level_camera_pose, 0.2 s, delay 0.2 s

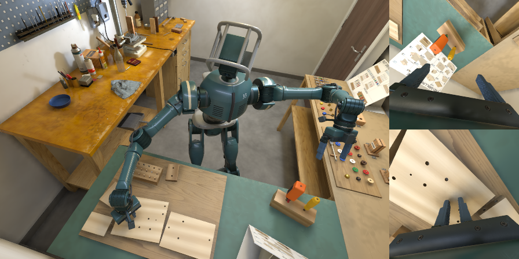R -243 927 288, 0 100 -1, -71 -1 -71, 20. L 594 623 445, -6 89 -46, 98 13 13, 110. Base. Camera 978, 4 74 67, 100 -5 0
R439732322500600499429499429020 L648656361494589454598513513110 B500500500

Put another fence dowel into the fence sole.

R442722321509599491425501433020
